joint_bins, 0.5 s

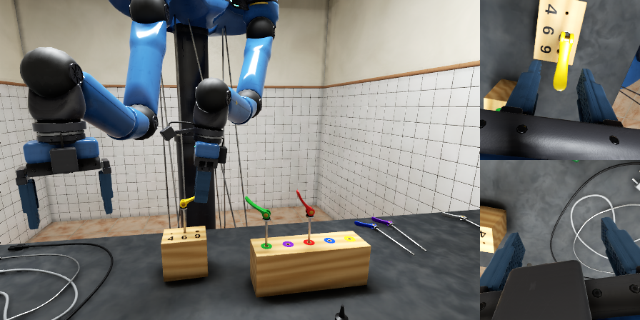R joints 34 20 94 0 -113 -34, 466 -473 215, 0 0 -100, 0 -100 0, 94. L joints -48 34 66 8 -96 117, 436 -226 191, -6 -14 -99, -93 38 0, 44. Torso joints 830. Base. Camera 961 -455 389, -82 53 -21, 54 84 -1

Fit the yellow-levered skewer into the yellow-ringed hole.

128 128 128 128 128 128 255 129 127 128 129 130 127 1 128 128 128 128
